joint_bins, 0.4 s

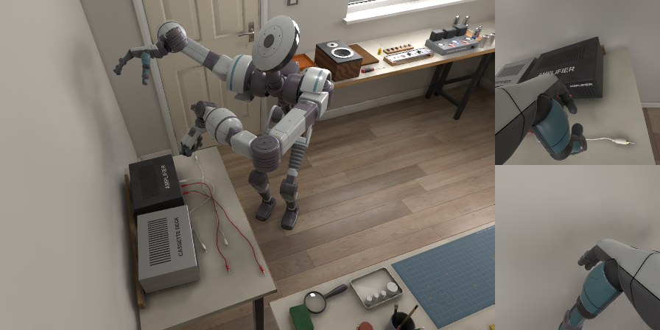R joints 85 108 -11 138 63 -100 129, 494 -536 553, 75 -12 -65, 0 -98 19, 119, tips 21 -14 152, 30 130 154, 6 130 155. L joints 122 -6 -94 116 56 -92 107, 434 -329 122, -12 -4 -99, -95 29 11, 12, tips 24 -36 133, 26 -82 136, 8 -55 92. Torso joints 347. Base. Camera 1464 499 1277, -64 -32 -70, -42 91 -4

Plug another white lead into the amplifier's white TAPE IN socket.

128 128 129 128 128 128 128 255 128 128 128 128 128 128 128 128 128 106 125 120 135 89 135 85 26 128 128 128 128 128 128 128 128 128 127 128 128 128
